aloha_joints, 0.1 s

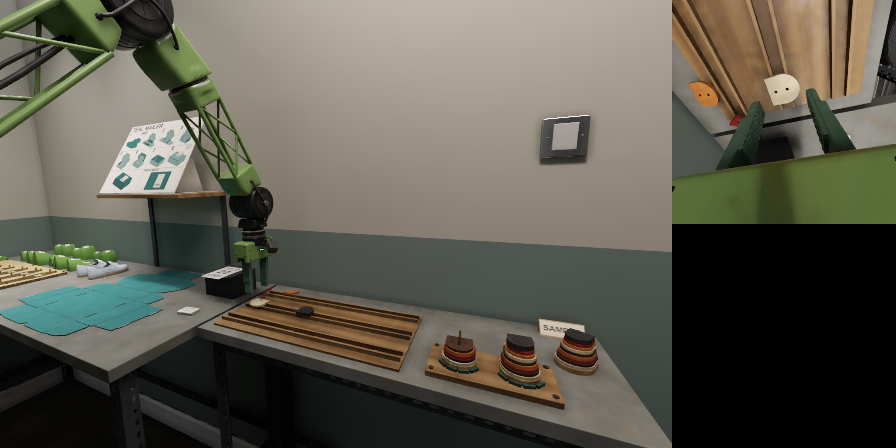R joints -19 40 109 0 31 86, 771 248 64, 1 0 -100, -91 -40 0, 55. Torso joints 592. Base. Camera 408 -524 357, 65 75 -14, 76 -65 -2
[-0.337, 0.689, 1.910, -0.004, 0.537, 1.495, 0.53, 0.592, 0.000, 0.000, 0.000]

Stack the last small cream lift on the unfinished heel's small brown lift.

[-0.336, 0.701, 1.910, 0.001, 0.527, 1.490, 0.53, 0.592, 0.000, 0.000, 0.000]
